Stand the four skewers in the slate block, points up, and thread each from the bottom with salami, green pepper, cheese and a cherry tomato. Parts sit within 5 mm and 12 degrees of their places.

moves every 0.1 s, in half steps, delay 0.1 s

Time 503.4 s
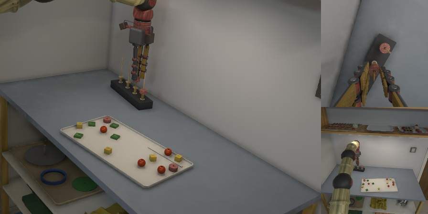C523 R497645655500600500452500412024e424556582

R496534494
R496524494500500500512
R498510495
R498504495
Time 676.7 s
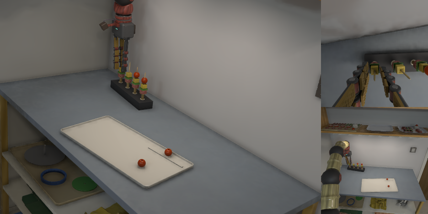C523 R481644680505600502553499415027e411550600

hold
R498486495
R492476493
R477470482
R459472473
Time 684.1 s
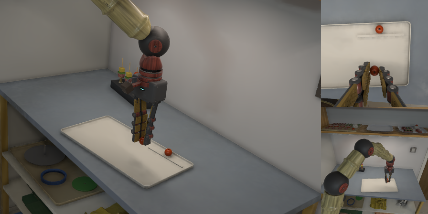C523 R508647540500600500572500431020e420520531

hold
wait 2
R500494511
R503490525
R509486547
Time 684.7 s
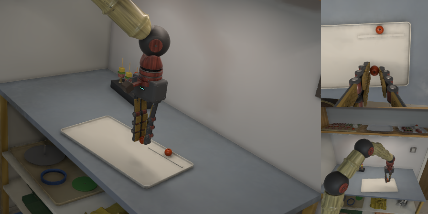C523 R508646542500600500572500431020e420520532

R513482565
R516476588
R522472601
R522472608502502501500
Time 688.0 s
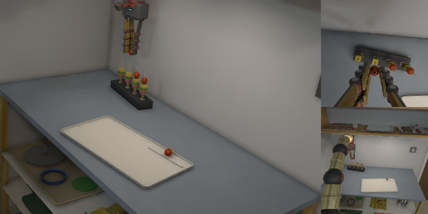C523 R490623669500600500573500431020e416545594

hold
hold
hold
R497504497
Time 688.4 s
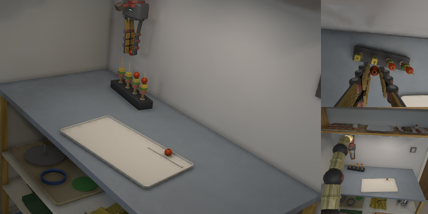C523 R490623669500600500573500431020e416545593

R496514494
R496522494
R496522494
R497522497
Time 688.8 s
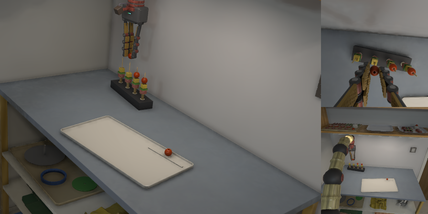C523 R489627668500600499573500431020e416545593

R497520497
R497524497
R499526497
R499528497
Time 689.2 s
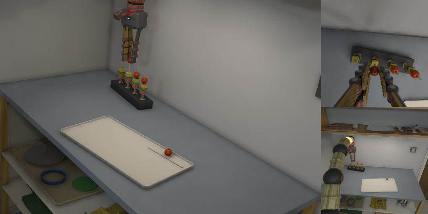C523 R489632668500600500573500431020e416546594

R497524497500500500512
hold
hold
hold
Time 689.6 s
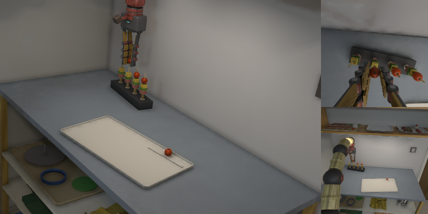C523 R489634668501600500573500431021e416547594

hold
hold
hold
hold
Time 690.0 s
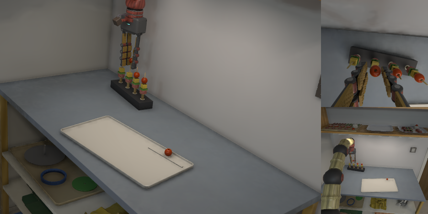C523 R489636668500600500573500431033e416547594

hold
hold
hold
hold
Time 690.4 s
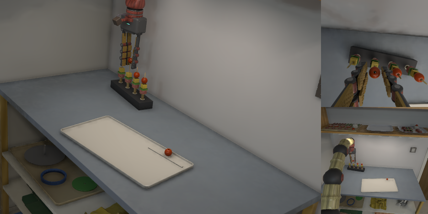C523 R489636668500600500573500431033e416547594

hold
hold
R499494497
R499488497
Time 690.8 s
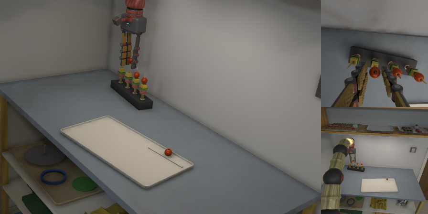C523 R489635668500600500573500431033e416547594

R500478496
R500460496
R500450496
R497456497
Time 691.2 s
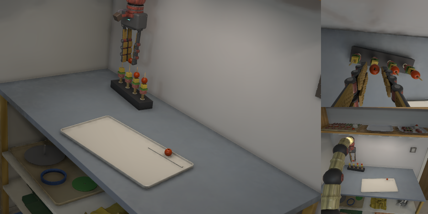C523 R489629668500600500573500431033e416545593

R497470497
R499484497
hold
hold
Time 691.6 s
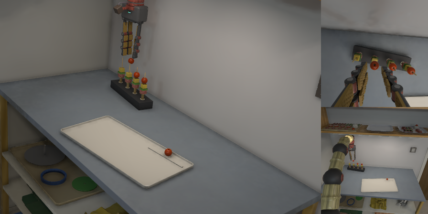C523 R489625668500600500573500431033e415544593

R497496497502500501477
hold
hold
hold
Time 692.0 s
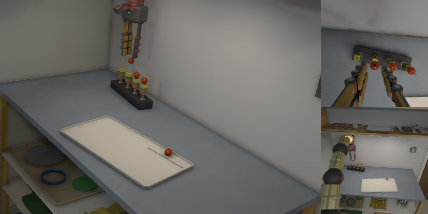C523 R489625668500600500573500431032e415544593

hold
hold
hold
hold
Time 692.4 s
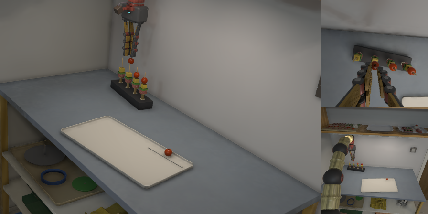C523 R489625668500600500573500431009e415544593

R499498497
R499504497
R499510497
R498516495
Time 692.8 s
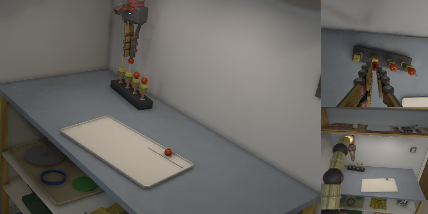C523 R489627668500600500573500431009e416544593

R498518495
R497520497
R497530497
R497540497
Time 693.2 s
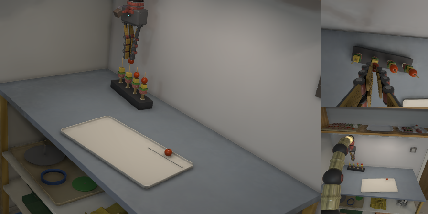C523 R489628668501600501573500431009e416544593

R498550495
R496560494
R493568491
R491576490
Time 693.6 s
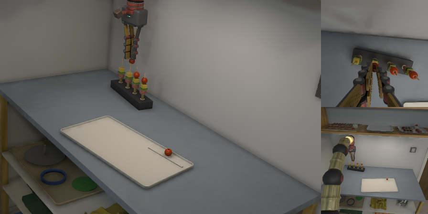C523 R490628669502600503573500431010e416545593

R492580488493500506516
R490574487
R493548491
R494490493
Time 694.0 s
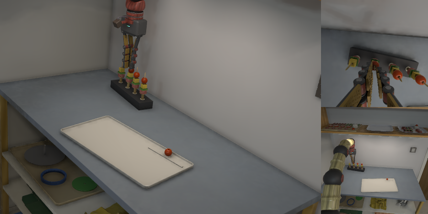C523 R490638669500600501573500431010e417548594

R493482491
hold
hold
R497496497
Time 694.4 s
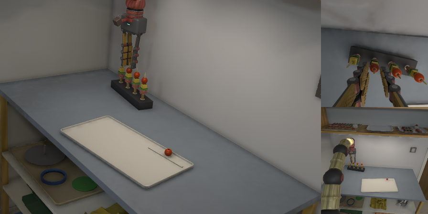C523 R489636668500600500573500431026e416547594

hold
hold
hold
R498486495
R493476491
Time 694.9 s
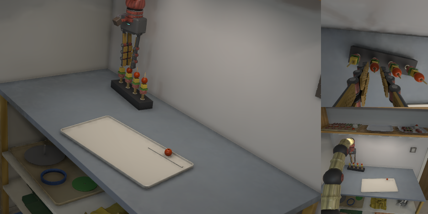C523 R489636668500600500573500431026e416546593

R479470477
R464472460
R457472451
R461476448
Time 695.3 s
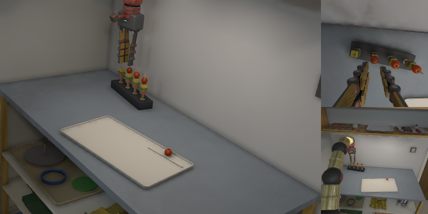C523 R484631662500600500573500431026e410534587

R477486439
R497496426502498501507
R518506410504498501500
R534512397504498500500
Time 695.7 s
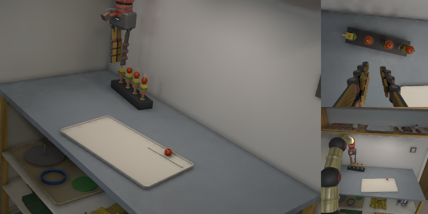C523 R481629649500600502573501432026e407525577

R544518395504498500500
R547518398
R551518400503498499500
R551520400503496497500
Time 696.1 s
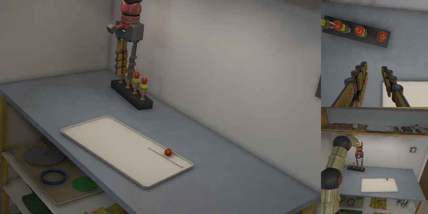C523 R490633627500600505574503433033e411522567

R551520400503496497500
R551518400503498497500
R549522399503498497500
R549522399501498496500
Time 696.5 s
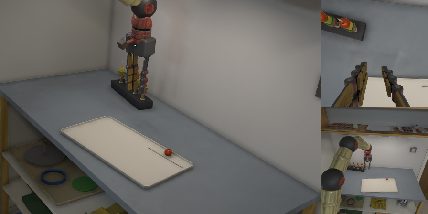C523 R501639606501600508576504435033e416522556

R551520400502498494500
R551520400502498494500
R551520398502498494500
R551520400502498494500
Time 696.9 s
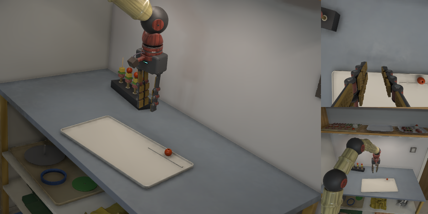C523 R512644585504599511577504436033e422525547

R550520401500498494500
R549518403500500494500
R543518414500500496500
R534514430500498496500
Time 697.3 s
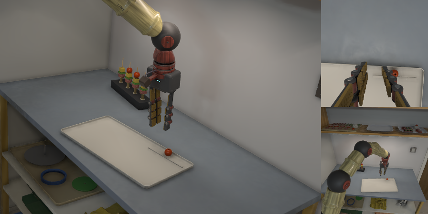C523 R523649564507599512578502437033e428529538

R523506453500498496500
R512502470
R505498487
hold
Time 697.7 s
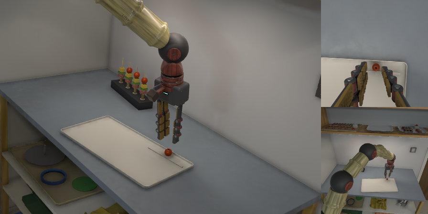C523 R528651554509599513578501438033e430531534

hold
hold
hold
hold
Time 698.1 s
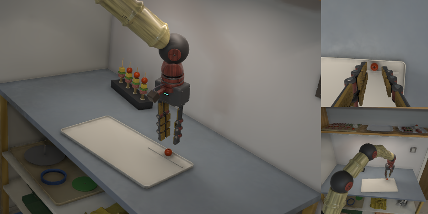C523 R528651554509599513578501438033e430531534

R497496503
R496496505
hold
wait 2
R498506499
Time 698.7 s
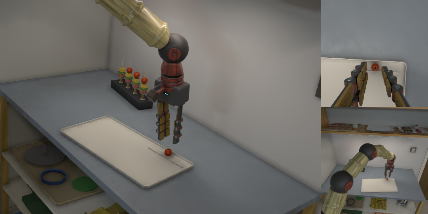C523 R528651555509599512578501438033e430530534

R499518497501502498500
R499534497
R499540497
R498536499
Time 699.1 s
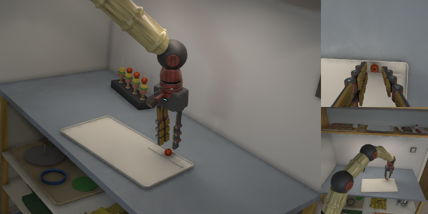C523 R528658554510599513578501437033e432533534

R498524499
R497510501
hold
hold
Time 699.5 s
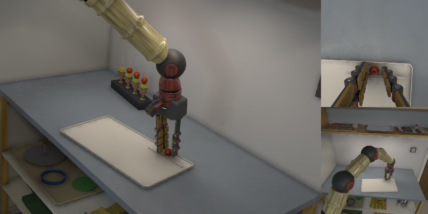C523 R528662554510599513578500437033e433535535

R498496499500500500483
hold
hold
hold
hold
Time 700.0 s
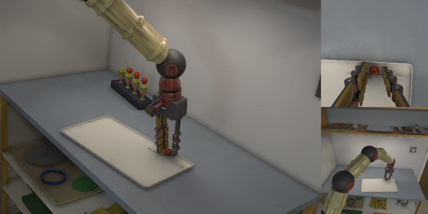C523 R528662554510599513578500437031e433535535

hold
hold
hold
hold
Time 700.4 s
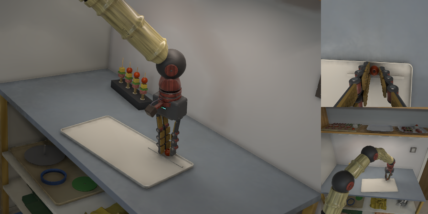C523 R528662554510599513578500437020e433535535

hold
R497488501
R497476501
R497458503
R495444507
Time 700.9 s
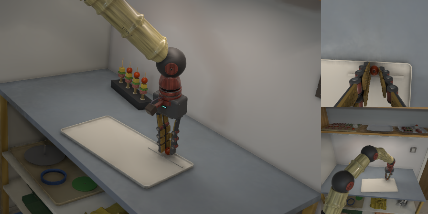C523 R528659554510599513578500437020e432533534

R493440517
R490446526
R490460524
R492474514
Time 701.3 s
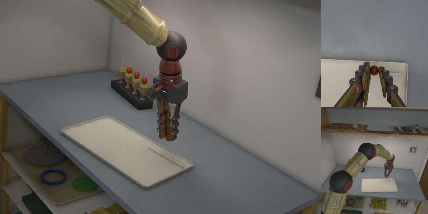C523 R527648558510599513578500437020e428528536

R496488505
hold
hold
hold
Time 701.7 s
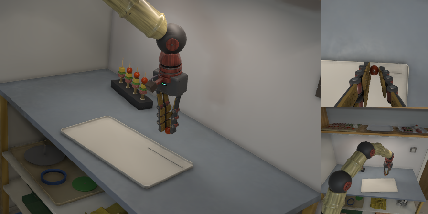C523 R526646559510599513578500437020e427527536

R500494511500504500500
R504492523499508502500
R510488545500514504500
R516484562500522504500
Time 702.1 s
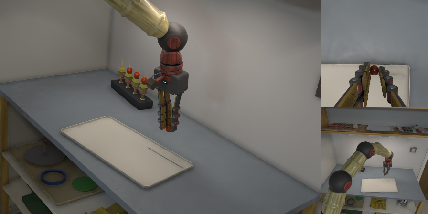C523 R528645564509599512574502433020e429529539

R523478582500530506500
R525474598501536507500
R527474605500538506500
R523474604500538506500
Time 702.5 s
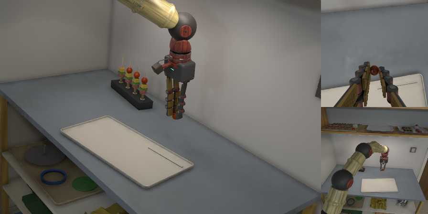C523 R533640584506599509555504416020e433536549

R516474601498538506500
R510474599498538506500
R500476597499538504500
R493476594497538501500
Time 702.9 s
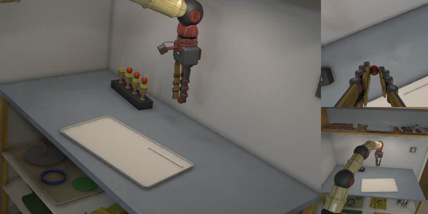C523 R536636606504600505529504404020e437546562

R482476590496538500500
R473476588496540500500
R463480587497540501500
R456480584498538499500
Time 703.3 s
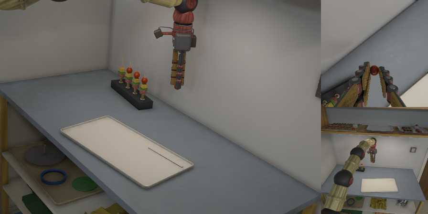C523 R531631625505600500500500400020e436552573

R447480580496538499500
R438478579497538497500
R430480578497538497500
R423480575497538497500
